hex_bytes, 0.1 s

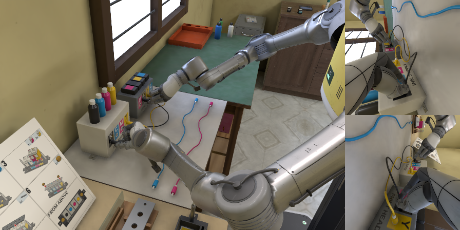R -62 667 1035, -77 58 25, -31 0 -95, 0, tips 17 41 134, 18 60 136, 7 47 72, -11 45 64. L -151 666 762, -78 58 26, -31 1 -95, 0, tips 17 -40 135, 18 -58 136, 7 -48 72, -11 -45 64. Base. Camera 727, 2 58 81, 100 -4 0

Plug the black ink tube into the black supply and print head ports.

8178047E97FC80F802FF47F379F80C7F485A80D8008008008007F98228147FF7ED800800800FFF7F385F8067ED7918078008008228008078208077FF800
